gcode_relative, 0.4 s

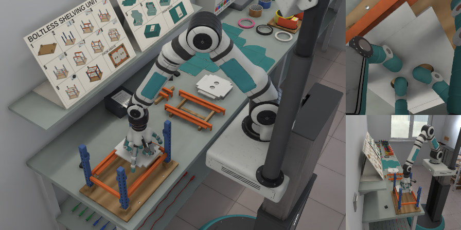R 463 206 120, -1 0 -100, 100 0 -1, 21, tips 0 -16 129, 90 -29 145, 15 13 132, -15 13 132, -89 -29 145. Base. Camera -273 1051 1417, 41 -59 -70, -82 -57 1

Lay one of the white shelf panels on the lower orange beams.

G91 G1 X0.9 Y-1.8 Z-1.8 A0.0 B0.0 C0.0 S6.6
